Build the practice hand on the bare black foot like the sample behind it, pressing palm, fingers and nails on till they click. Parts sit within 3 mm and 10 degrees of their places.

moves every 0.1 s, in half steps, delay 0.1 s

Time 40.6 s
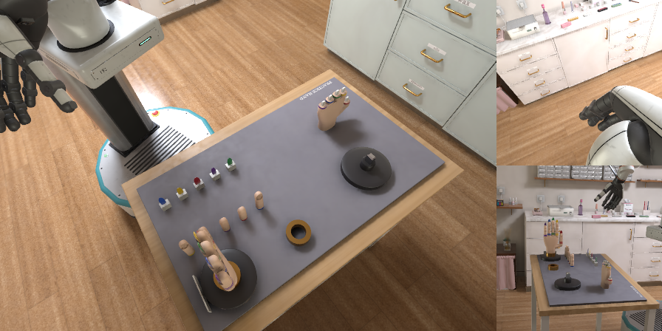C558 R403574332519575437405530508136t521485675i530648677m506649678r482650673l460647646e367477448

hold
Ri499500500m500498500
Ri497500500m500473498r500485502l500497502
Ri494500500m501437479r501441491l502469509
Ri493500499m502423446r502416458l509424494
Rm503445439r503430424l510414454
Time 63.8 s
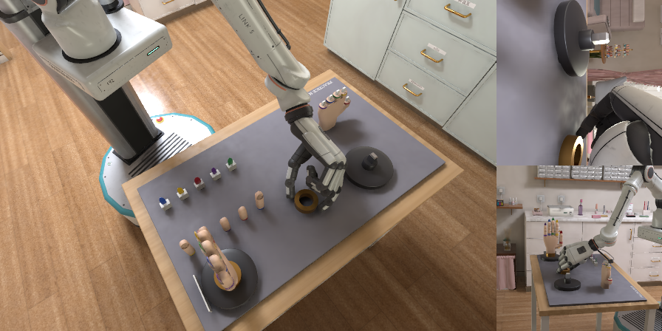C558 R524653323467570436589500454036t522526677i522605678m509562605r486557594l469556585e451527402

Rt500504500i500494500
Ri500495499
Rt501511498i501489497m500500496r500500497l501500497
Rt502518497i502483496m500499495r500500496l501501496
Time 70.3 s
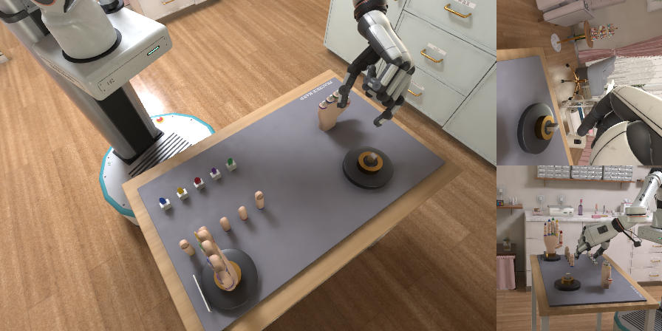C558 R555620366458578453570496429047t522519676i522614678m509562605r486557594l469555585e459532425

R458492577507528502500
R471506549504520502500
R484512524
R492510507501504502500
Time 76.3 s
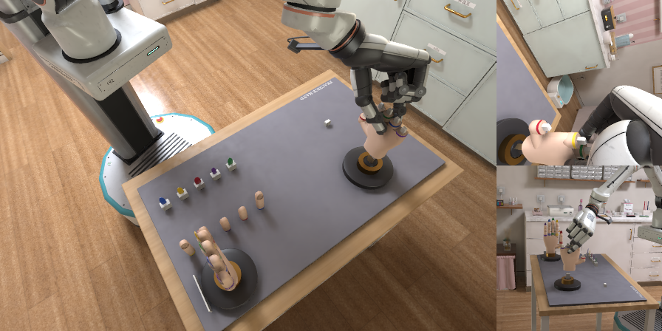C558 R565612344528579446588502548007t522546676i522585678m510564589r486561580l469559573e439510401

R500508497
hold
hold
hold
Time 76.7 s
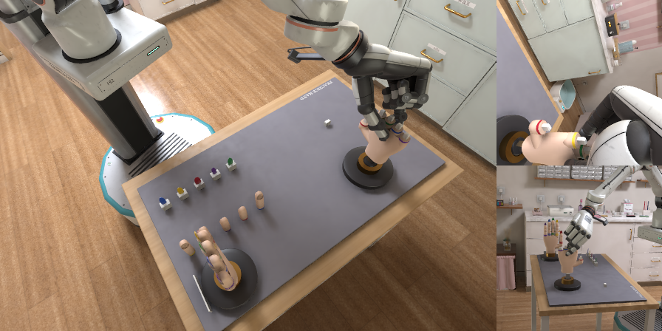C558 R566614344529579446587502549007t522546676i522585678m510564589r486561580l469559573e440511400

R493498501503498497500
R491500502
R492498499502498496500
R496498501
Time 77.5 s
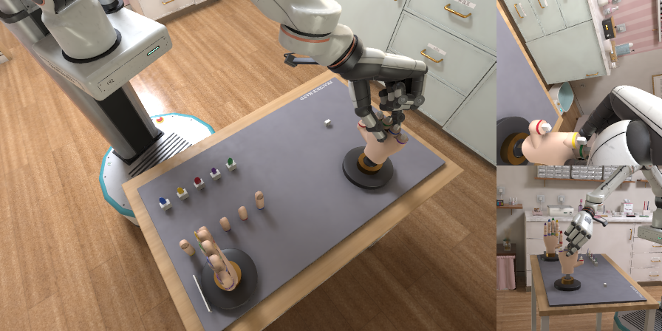C558 R565616344532579448586499551007t522546676i522585678m510564589r486561580l469559573e439511399

R497512500
R498510501
R497504500
R497498500
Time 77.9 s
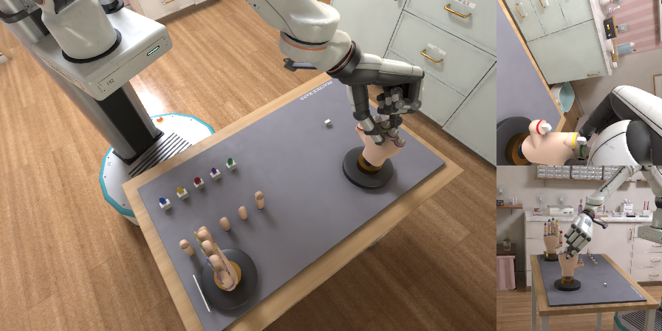C558 R565618344532579448586499551007t522546676i522585678m510564589r486561580l469559573e440512399

hold
hold
R497508500
R497520500
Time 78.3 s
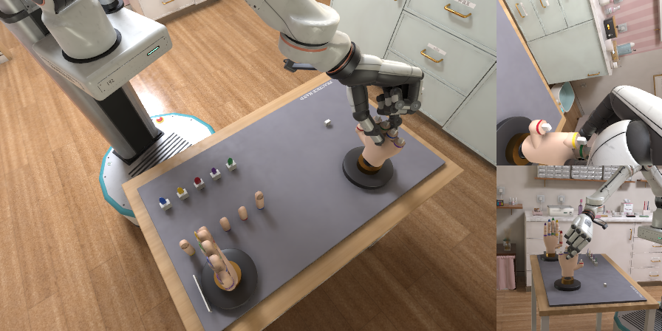C558 R565619344532579448586499551007t522546676i522585678m510564589r486561580l469559573e440512399

R497526500
R496522501
R493528501
R492538499
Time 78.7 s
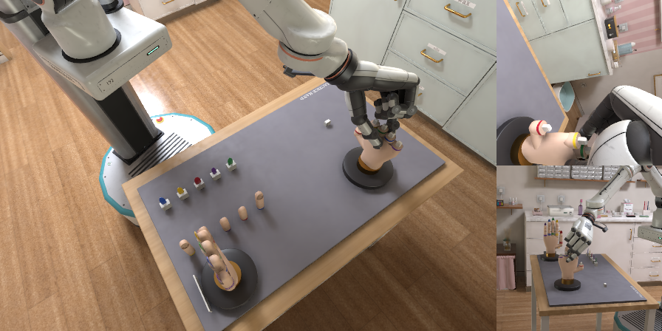C558 R565622344532579447586498551007t521546676i522586678m510564589r486561580l469559573e441514398

R492546499
R490550501
R492550499
R492546499
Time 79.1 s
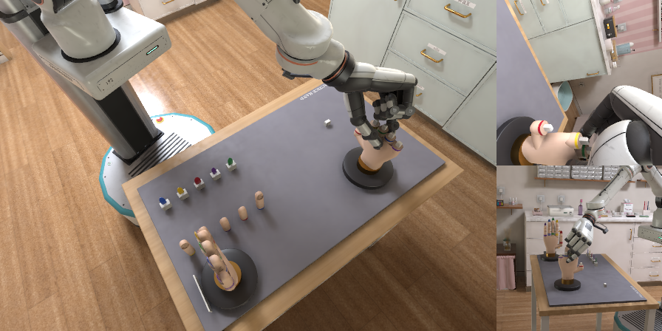C558 R565623344533578447586497550007t519547675i522586678m510564589r486561580l469559573e442514398

R493532498
R496518498
R497510497
R497506497
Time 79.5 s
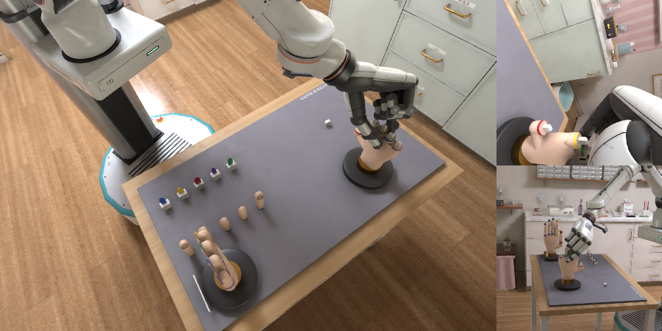C558 R565622344532579448586498551007t521547676i522586678m510564589r486561580l469559573e441514398

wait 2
R496506498t504534486i507463484
Rt501512497i502487496
R496504498t500499500i500501500
Rt500499500i500501500
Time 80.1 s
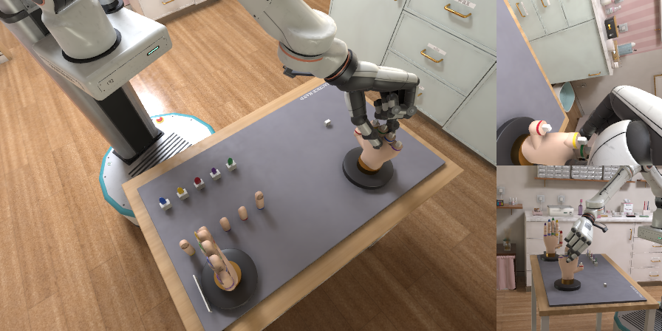C558 R565622344532579448586498551008t521546676i522586678m510564589r486561580l469559573e441514398

R496502498t500499500i500501500
Rt501498500i500501500
R497498500t501495500i500505500m500499502r500499502l500499502
R497496500t501489500i500511499m500500503r500500505l500498505
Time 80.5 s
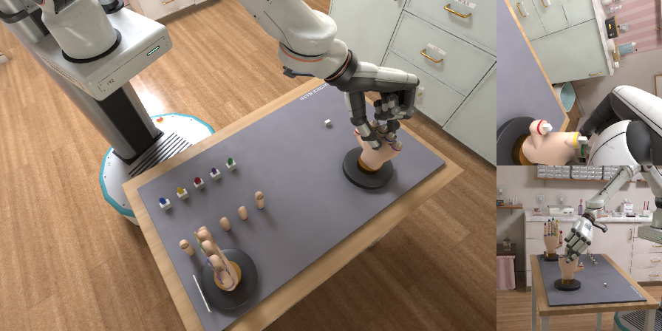C558 R565623344532579448586499551012t521544676i522589678m510564589r486561580l469559573e441514398

R497490500t500489500i499513499m499498510r500497508
R497478500i500508500m499499508r500499504l501498508
R497458500i500502500m499500509r500496506
R496440498501502502500t500499501m500500507r500497505l501499506
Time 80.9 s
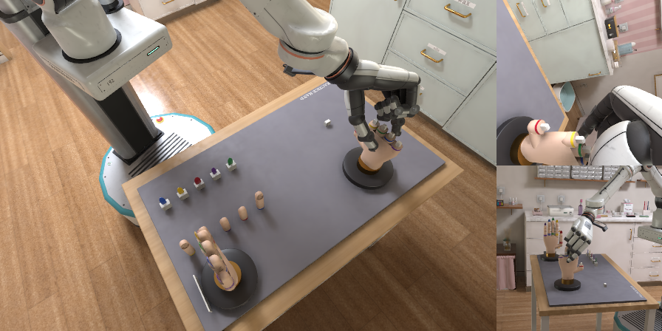C558 R565620344532579448586499551029t521532676i521602678m509562598r486559587l469556580e440512399

R483444493501508502500t500500501m500499505
R465462488501514502500m500500503r500500503
R445486479500524503500m500500502r500501502
R429504474500532503500
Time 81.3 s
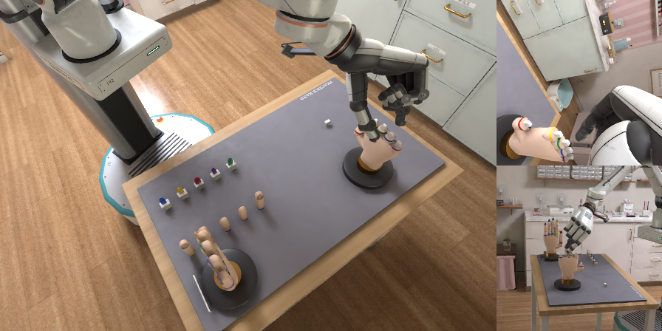C558 R560610342527580446590499544029t521532677i522602678m509561604r486556593l470556584e434505402

R420516472500534503500
R416518470498536504500
R411520468497536503500
R411522468497536503500
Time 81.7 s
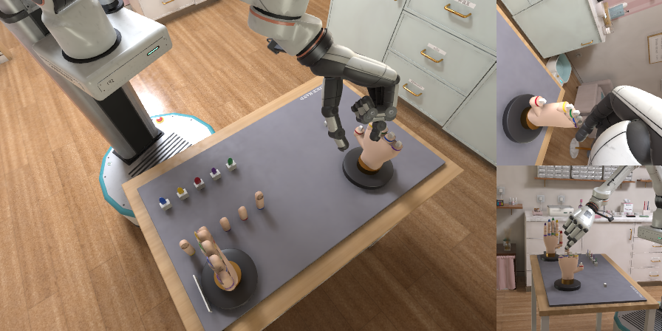C558 R543612335511580442598500519028t521532677i522602678m509561605r486557593l470556585e429499404

R409526468495538504500
R409526468493536504500
R411524468493536504500
R413520467493536504500
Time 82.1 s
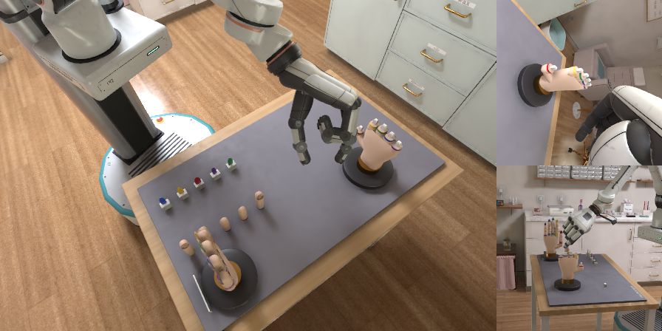C558 R523617328494579439600502492028t521532677i522602678m509561605r486557593l470556585e425496405

R414520469491536505500
R414522469490536504500
R416522467490536504500
R416522467490536506500
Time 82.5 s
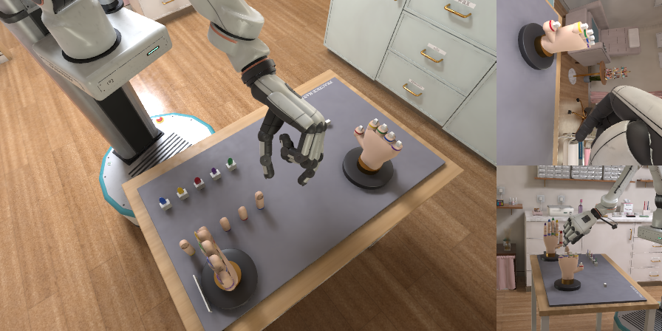C558 R507620321479576438595501469028t521532677i522602678m509561605r486557593l470556585e424496405

R417520469490536506500
R420520469488536505500
R421520468488536505500
R426526469487534506500
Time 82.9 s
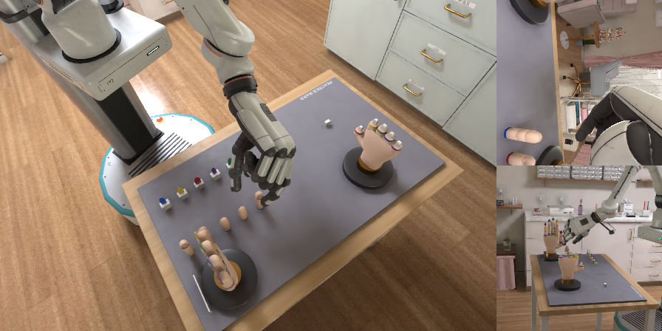C558 R486625313459571442582500442028t521532677i522602678m509561605r486557593l470556585e427499402

R442536476487530506500
R458548486490524506500
R478544493494516505500
R490534498
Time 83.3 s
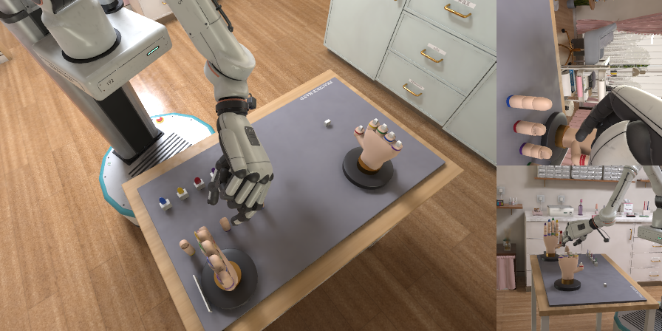C558 R475633309446565447568497427028t521532677i522602678m509561605r486557593l470556585e433506397

R497518500498502501500
R497506503498500501500
hold
hold
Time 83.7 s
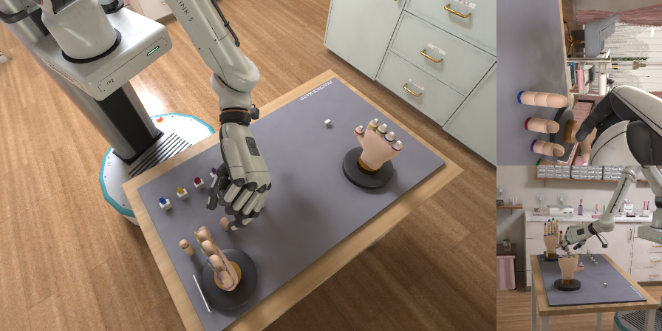C558 R474637309444564447567497426028t521532677i522602678m509561605r486557593l470556585e435508397

R499518498t500503500
R500536497t500506500i499496500
R500542500
R498536501t500505500i500496500
